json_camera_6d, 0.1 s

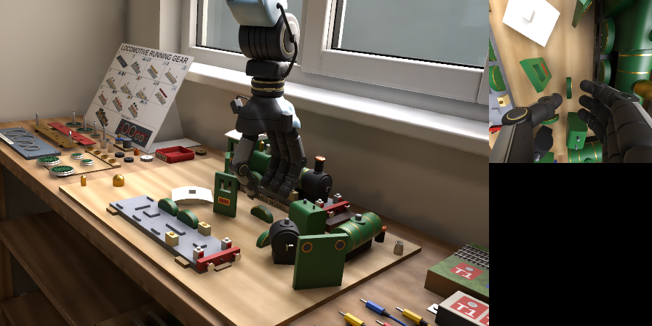R 39 42 917, -1 94 34, 81 -18 55, 30, tips 0 -27 176, 30 25 178, 0 26 178, -30 26 178. Camera 397, 7 -95 -30
{"arm": {"position": [0.039, 0.042, 0.917], "rotation": [-0.581, -0.282, 0.764, 0.814, -0.184, 0.551], "gripper": 0.030, "thumb": [0.000, -0.027, 0.176], "index": [0.030, 0.025, 0.178], "middle": [0.000, 0.026, 0.178], "ring": [-0.030, 0.026, 0.178]}}

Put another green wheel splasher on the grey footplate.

{"arm": {"position": [0.037, 0.057, 0.922], "rotation": [-0.627, -0.273, 0.730, 0.779, -0.203, 0.593], "gripper": 0.027, "thumb": [0.000, -0.024, 0.175], "index": [0.030, 0.024, 0.178], "middle": [0.000, 0.025, 0.177], "ring": [-0.030, 0.024, 0.178]}}
